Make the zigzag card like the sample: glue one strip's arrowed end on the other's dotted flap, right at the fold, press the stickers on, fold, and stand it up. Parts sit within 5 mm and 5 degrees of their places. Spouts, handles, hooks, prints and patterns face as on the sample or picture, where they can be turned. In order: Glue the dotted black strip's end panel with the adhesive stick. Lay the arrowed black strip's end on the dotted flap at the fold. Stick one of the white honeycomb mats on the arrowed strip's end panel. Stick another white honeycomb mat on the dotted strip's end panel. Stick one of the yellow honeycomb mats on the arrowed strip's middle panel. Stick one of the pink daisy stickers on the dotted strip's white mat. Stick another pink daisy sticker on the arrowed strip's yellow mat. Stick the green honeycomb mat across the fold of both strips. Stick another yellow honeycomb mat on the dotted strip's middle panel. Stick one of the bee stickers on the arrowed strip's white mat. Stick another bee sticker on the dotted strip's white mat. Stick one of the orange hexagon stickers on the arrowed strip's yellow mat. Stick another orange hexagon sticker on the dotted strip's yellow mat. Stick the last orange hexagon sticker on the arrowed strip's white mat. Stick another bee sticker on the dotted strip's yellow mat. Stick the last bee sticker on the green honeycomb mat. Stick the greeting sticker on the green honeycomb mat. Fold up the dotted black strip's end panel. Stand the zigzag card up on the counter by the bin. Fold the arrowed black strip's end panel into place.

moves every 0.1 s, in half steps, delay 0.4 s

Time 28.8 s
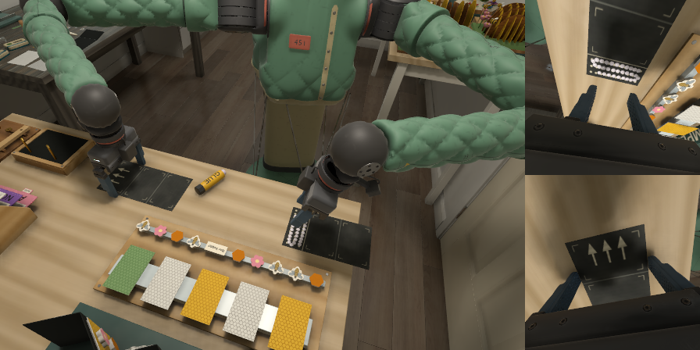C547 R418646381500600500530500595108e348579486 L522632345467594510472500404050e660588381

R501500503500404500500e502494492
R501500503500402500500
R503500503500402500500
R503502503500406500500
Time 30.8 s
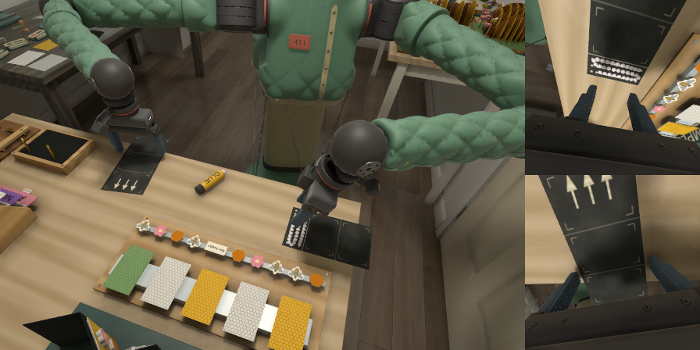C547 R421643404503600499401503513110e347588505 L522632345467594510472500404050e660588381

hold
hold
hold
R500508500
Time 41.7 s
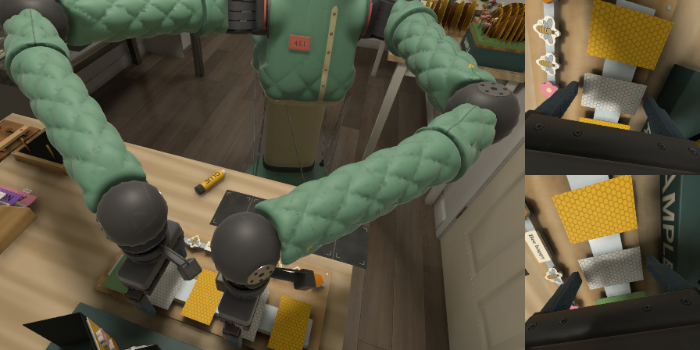C547 R459639310500600500470500405091e388559413 L497640297500600499469499405095e603579369

R504478506 L506478505
R515478525 L529478522
R529486546 L554484540
R537490563 L575492552
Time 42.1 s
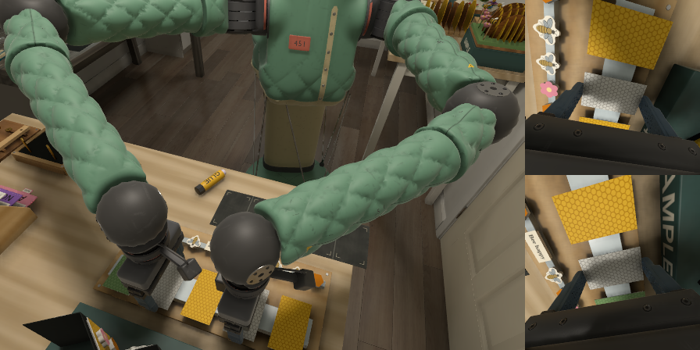C547 R459639310500600500470500405089e388559413 L497639297500600500469500405089e603579369

R541494569 L583496558e584506508
R542498572 L586498562e589504512
R544498573500498500500 L584498561e587504518
R543498575e497504505 L586500562503498499500e587508518
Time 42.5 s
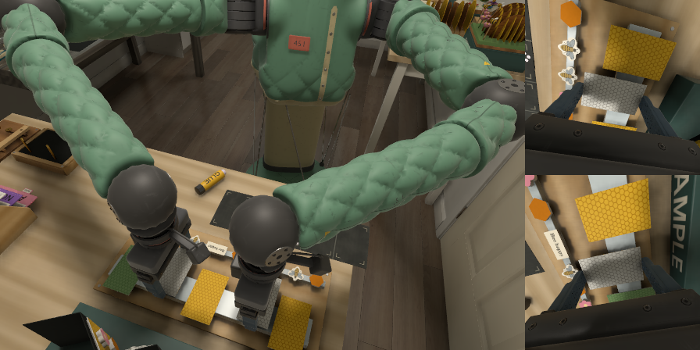C547 R463636316500600500470500405089e386558415 L504636303500600499469499405089e611578369

R542498576e498500504 L588500562e588510523
R543494575e500492500 L586494562e585504526
R543504575 L586500562500500500500e583512529
R543504570 L587502560e583510534
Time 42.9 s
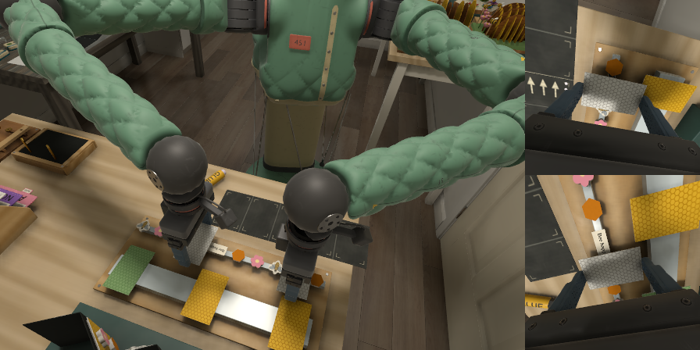C547 R472637333500600499470499405089e382557419 L525637317500600499470499405089e639577374

R539510564 L583508558e576510535
R529524551 L566526548503498499500
R521532536 L544538533
R511524518 L521530516
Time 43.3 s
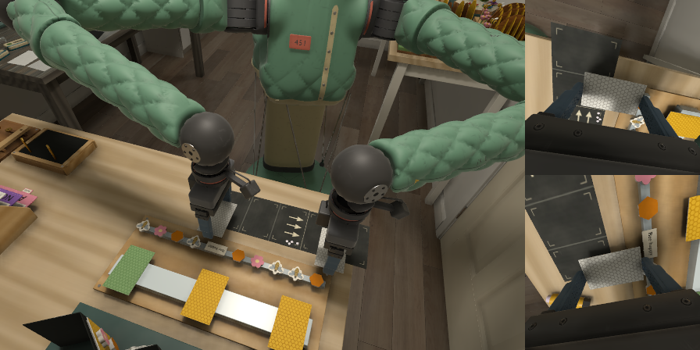C547 R482637348500600499470499404089e381555421 L543636329500600498470498404089e659576381

hold
hold
hold
hold
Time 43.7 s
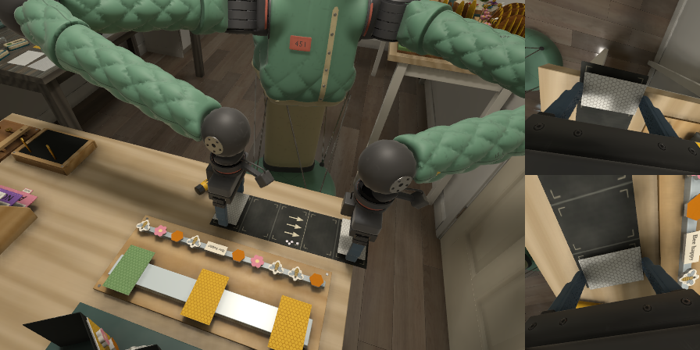C547 R486643356500600500470500405089e381558421 L553643336500600500471500404089e669580386

L504498502
hold
hold
L502498501
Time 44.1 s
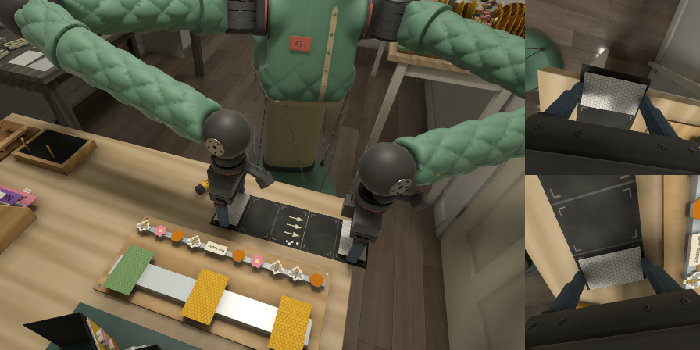C547 R486643356500600500470500404089e381558420 L553643336500600500471500404089e669580386

R501496503
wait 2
R500504504500498500500
R499508506
R499510506
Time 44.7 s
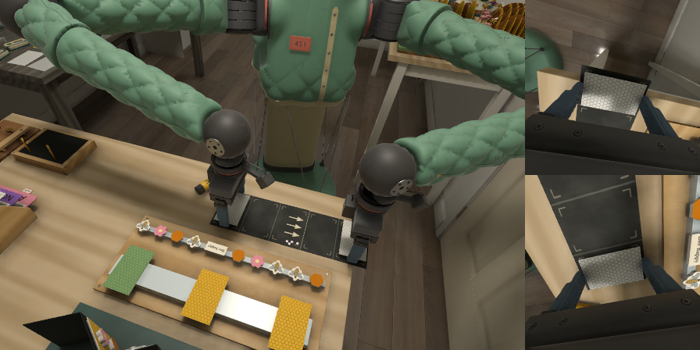C547 R486643356500600500470500404089e381558421 L553643336500600500471500404089e669580386

R501508503
R501508503
R502508501
Re508504488
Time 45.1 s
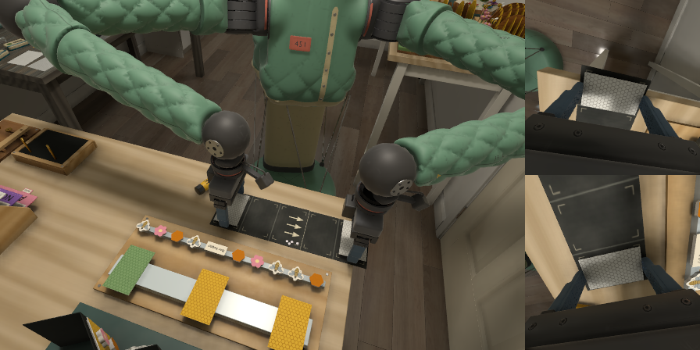C547 R486644357500600500471500404089e381558421 L553643336500600500471500404089e669580386

R502508501500500500510
R502508501500500500507 L502498501
hold
hold
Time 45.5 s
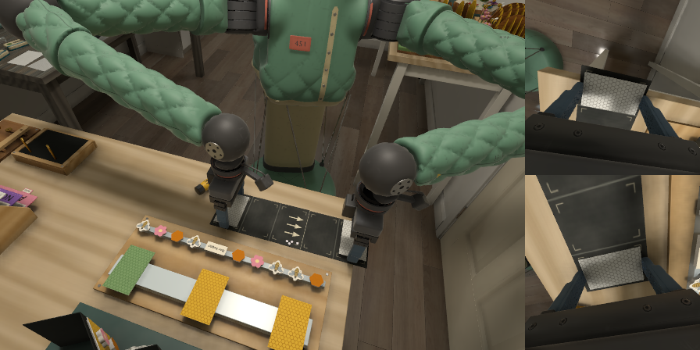C547 R486645357500600500471500404089e381559420 L554643336500600499471500404089e669580386

R499506502
R499496502
R501484498
R500462487
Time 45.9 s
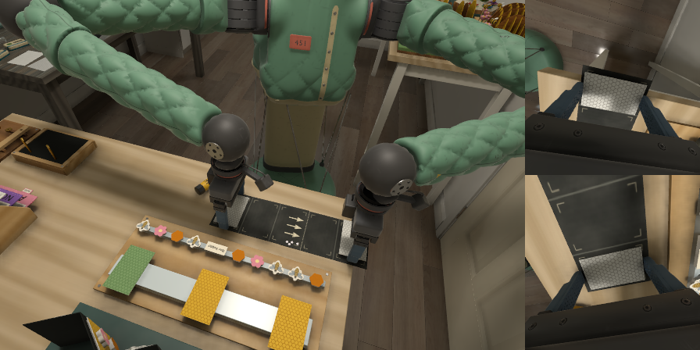C547 R486645357500600500471500404095e381559420 L554643336500600500471500404089e669580386

R497444468499500502508
R494454440e527484475
R490474416500500500500e534492465
R490490403e540504457
R488496402e541510455
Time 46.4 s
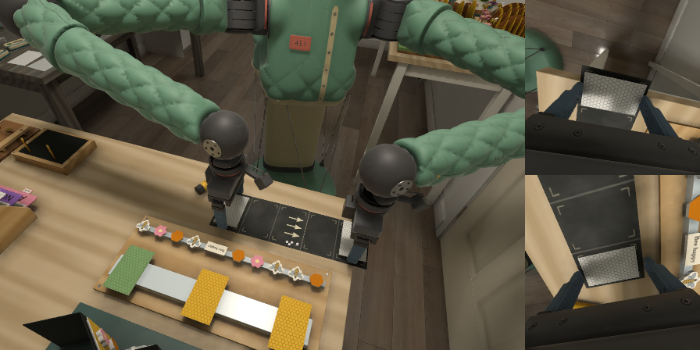C547 R485639353500600500471500404096e381557420 L553643336500600500471500404089e669580386

R489498400e544514452
R487496404497502501500e549512450
R488496402e551512451
R489496405
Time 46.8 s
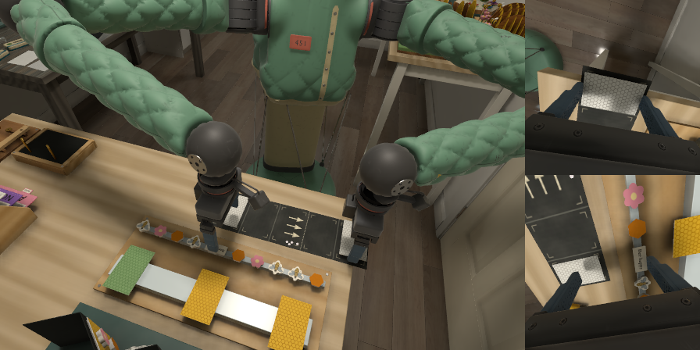C547 R482636333500600501471501404104e388555414 L554643336500600500471500404089e669580386

R490500416
R492502430500502500500
R496500461
hold
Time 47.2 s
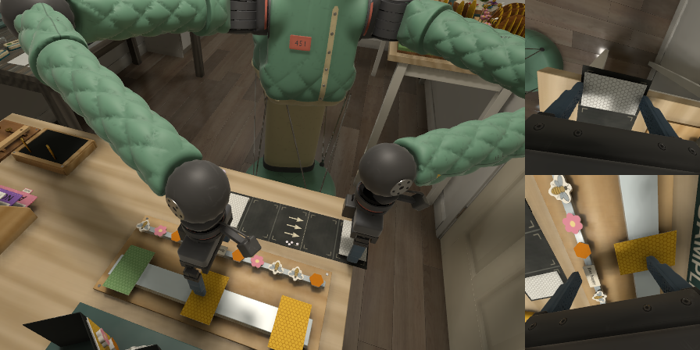C547 R479636312500600500470500404104e396557406 L554643336500600499471500404089e670579386

R501494503497500501500
hold
R501498503
R502508505
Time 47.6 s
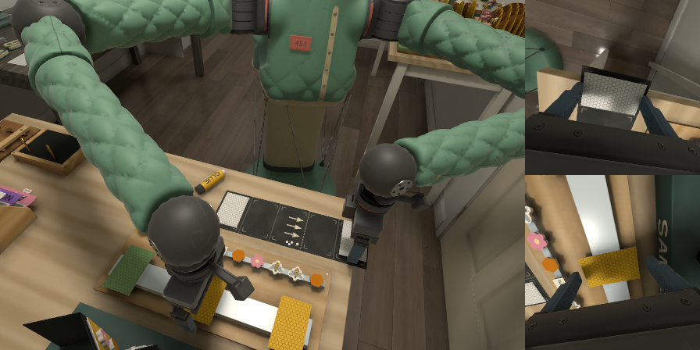C547 R478637302500600501470501405104e401559401 L554643336500600500471500404089e670579386

R500516509
R500512509
hold
hold
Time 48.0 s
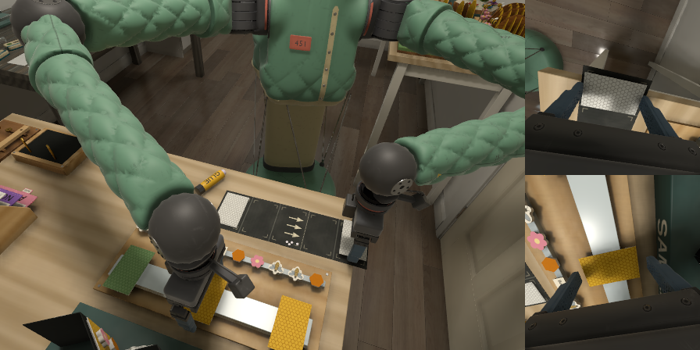C547 R478638303500600500470500405104e401559402 L554643336500600500471500404089e670579386

R502496501497500501474
hold
R501496503500500500500
hold
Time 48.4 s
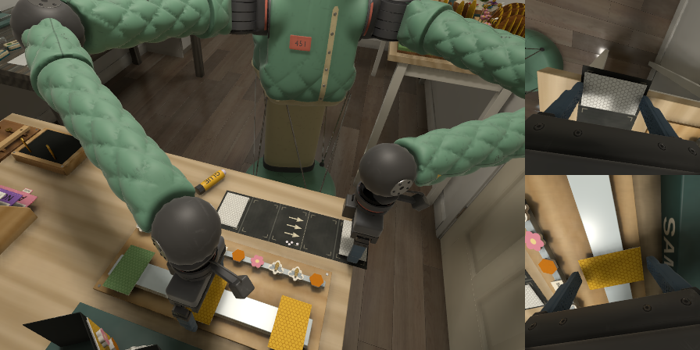C547 R478640304500600500470500405104e400560402 L554643336500600500471500404089e670579386

hold
hold
hold
R502486501
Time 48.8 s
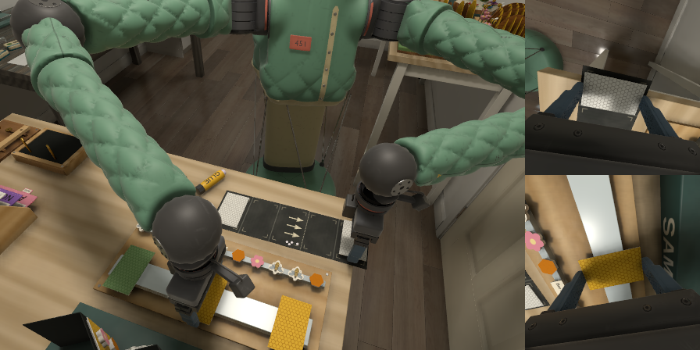C547 R478640304500600499470499405089e400560402 L554643336500600500471500404089e670579386

R504476506
R515478529e505492498
R529486557e498492504
R537492577500498500500e493498506
R542496585e493498506
R547496590
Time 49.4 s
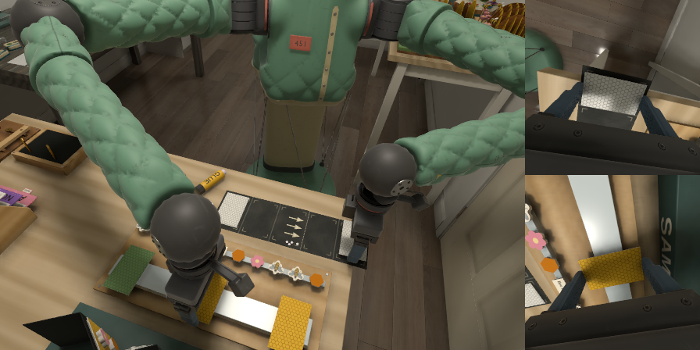C547 R478638304500600499470499405089e400559402 L554643336500600500471500404089e670579386

R547498590
R548498592
R546498592e503498499
R545502589e505494498
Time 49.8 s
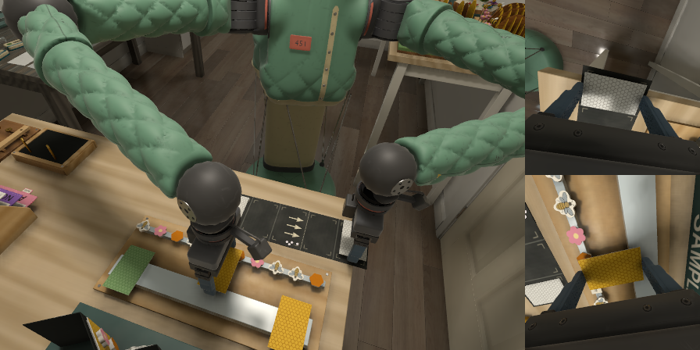C547 R486636320500600499471499404089e395555407 L554643336500600499471500404089e670579386

R542508585502498501500
R535524567
R526536545
R512528523
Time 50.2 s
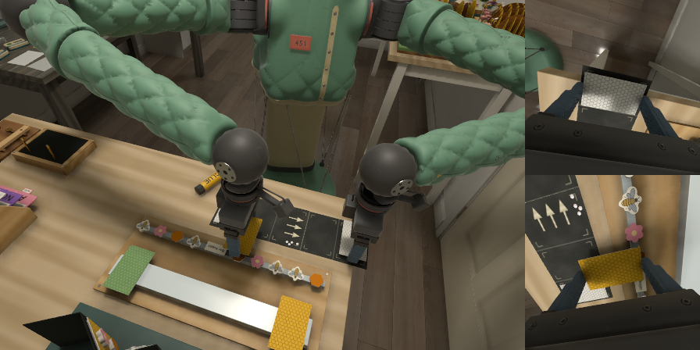C547 R496636339500600499471499404089e393553409 L554643336500600500471500404089e670580386

hold
hold
R501496503
R502498501
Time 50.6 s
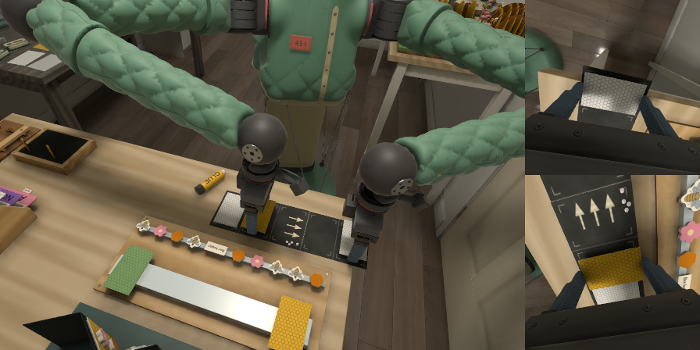C547 R502642351499600500471500404089e394555408 L554643336500600499471500404089e669580386

R503502499 L500502500
R501508498 L500508500500502500500
R501508498 L500508500
R502508501499500497500 L500506500
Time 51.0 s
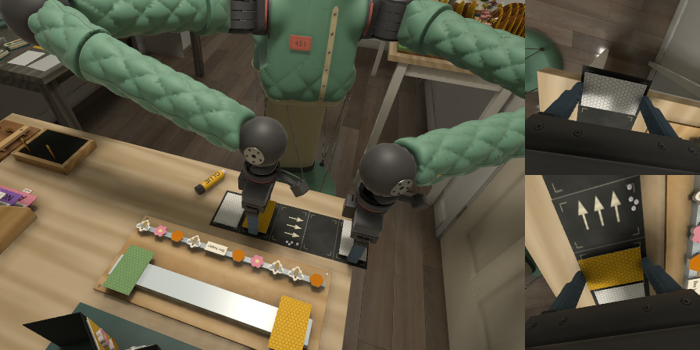C547 R502643352500600500471500404089e394555408 L554643336500600499471500404089e669580386

R501508503 L501508503
R501508503500500500500 L500508504
L501508503
R501506503500500500510 L501508503500500500510
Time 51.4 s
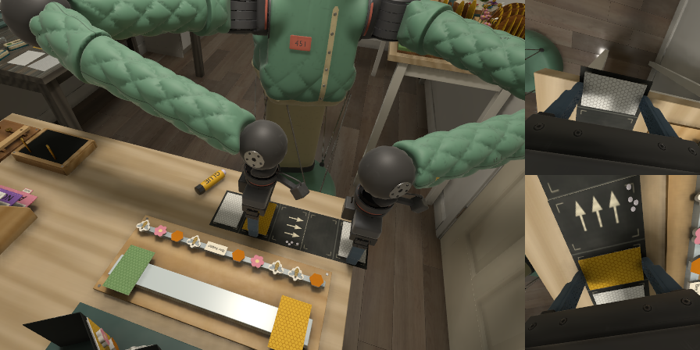C547 R502645351500600500471500404089e394556408 L553645335500600500470500404089e669581386

R501506503500500500507 L501508503500500500507
hold
hold
L501506503
